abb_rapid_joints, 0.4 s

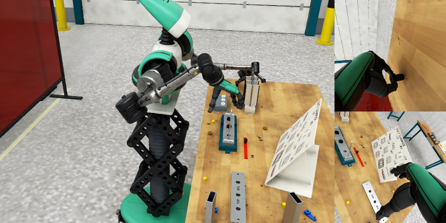R joints 119 106 -81 113 113 -92 -22, 313 -429 382, -2 -1 -100, 82 57 -2, 96, tips 15 -12 123, 21 106 124, 4 106 125, -13 107 122, -28 104 102. L joints 36 39 -15 55 -10 -102 47, 397 613 37, -64 14 -75, -22 -98 0, 11, tips 15 -28 124, 15 -64 125, 7 -45 63, -10 -42 56, -22 -42 51. Torso joints 345. Base. Camera 310 -1621 1012, -16 86 -49, 98 18 0
T_ROB_R: MoveAbsJ [118.7,106.2,-80.7,112.7,113.0,-92.0,-21.5], vmax, fine, tool0;
T_ROB_R: g_MoveTo 96.0;
T_ROB_R: Set_thumb [15.1,-12.1,123.1];
T_ROB_R: Set_index [21.1,105.7,124.2];
T_ROB_R: Set_middle [4.0,106.4,125.3];
T_ROB_R: Set_ring [-12.5,106.8,121.6];
T_ROB_R: Set_little [-28.1,104.4,102.2];
T_ROB_L: MoveAbsJ [35.7,39.3,-14.9,54.8,-10.5,-101.7,47.0], vmax, fine, tool0;
T_ROB_L: g_MoveTo 10.8;
T_ROB_L: Set_thumb [14.8,-28.5,124.3];
T_ROB_L: Set_index [15.1,-63.6,125.5];
T_ROB_L: Set_middle [6.8,-44.8,63.1];
T_ROB_L: Set_ring [-10.4,-41.9,56.1];
T_ROB_L: Set_little [-21.9,-41.9,51.0];
Set_torso [344.6];
Set_base [0.0,0.0,0.0];

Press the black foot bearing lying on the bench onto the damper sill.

T_ROB_R: Set_thumb [14.9,-12.0,123.1];
T_ROB_R: Set_index [21.1,105.6,124.3];
T_ROB_R: Set_middle [3.9,106.3,125.3];
T_ROB_R: Set_ring [-12.6,106.7,121.6];
T_ROB_R: Set_little [-28.2,104.3,102.2];
T_ROB_L: g_MoveTo 8.3;
T_ROB_L: Set_thumb [14.8,-29.0,123.8];
T_ROB_L: Set_index [15.1,-63.2,125.0];
T_ROB_L: Set_ring [-10.6,-42.1,56.0];
T_ROB_L: Set_little [-21.5,-41.9,50.8];
